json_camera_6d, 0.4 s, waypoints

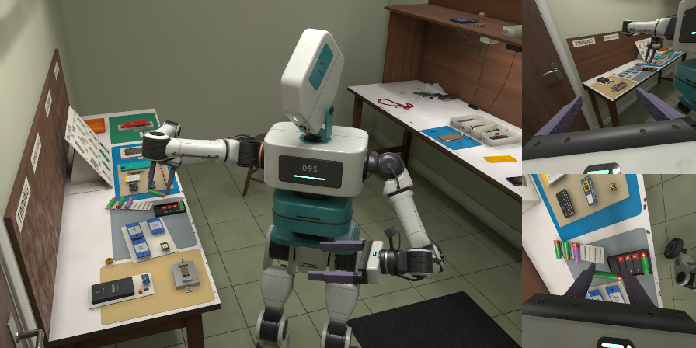R -415 60 1904, -26 90 35, 96 28 -2, 64. L 157 233 1267, -92 5 39, 34 -42 84, 128. Base. Camera 1035, -1 -88 -47
{"right": {"position": [-0.415, 0.060, 1.904], "rotation": [0.112, -0.331, 0.937, 0.959, 0.281, -0.016], "gripper": 0.064}, "left": {"position": [0.157, 0.233, 1.267], "rotation": [-0.205, -0.908, -0.366, 0.336, -0.417, 0.845], "gripper": 0.128}, "base": [0.000, 0.000, 0.000]}

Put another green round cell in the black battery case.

{"right": {"position": [-0.389, 0.061, 1.901], "rotation": [-0.582, -0.509, 0.635, 0.677, 0.130, 0.724], "gripper": 0.053}, "left": {"position": [0.158, 0.233, 1.267], "rotation": [-0.205, -0.907, -0.366, 0.336, -0.417, 0.845], "gripper": 0.128}, "base": [0.000, 0.000, 0.000]}
